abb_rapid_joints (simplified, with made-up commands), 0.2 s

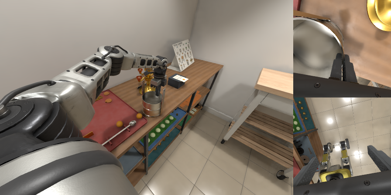R joints 152 34 -119 94 -41 99 -129, 370 -163 1253, 0 0 -100, 0 -100 0, 110. L joints 93 44 -113 53 -75 74 105, 555 409 902, 0 0 -100, 99 16 0, 4. Torso joints 427. Base. Head 45 38. Camera 101 61 1313, 56 56 -62, 71 -71 0
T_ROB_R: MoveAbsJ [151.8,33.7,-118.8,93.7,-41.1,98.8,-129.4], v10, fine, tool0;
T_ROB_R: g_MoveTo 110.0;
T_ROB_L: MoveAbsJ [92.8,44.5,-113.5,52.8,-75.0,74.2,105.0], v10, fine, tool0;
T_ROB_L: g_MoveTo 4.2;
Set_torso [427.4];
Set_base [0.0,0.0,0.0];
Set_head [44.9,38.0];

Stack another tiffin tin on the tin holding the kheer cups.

T_ROB_L: g_MoveTo 18.2;
Set_base [-0.1,0.0,0.0];
Set_head [44.8,38.0];
